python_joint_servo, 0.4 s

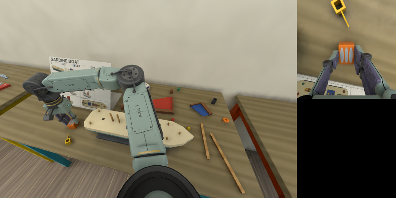R joints -19 104 -94 89 -75 86 -89, 475 499 842, -1 0 -100, -26 97 0, 35. Torso joints 600. Base. Head 12 44. Camera 236 17 1333, 70 15 -70, 21 -98 0
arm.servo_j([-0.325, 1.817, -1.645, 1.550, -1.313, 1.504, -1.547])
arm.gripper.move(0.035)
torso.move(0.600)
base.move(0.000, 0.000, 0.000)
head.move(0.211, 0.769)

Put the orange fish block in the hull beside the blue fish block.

arm.servo_j([-0.302, 1.873, -1.586, 1.548, -1.257, 1.563, -1.549])
arm.gripper.move(0.000)
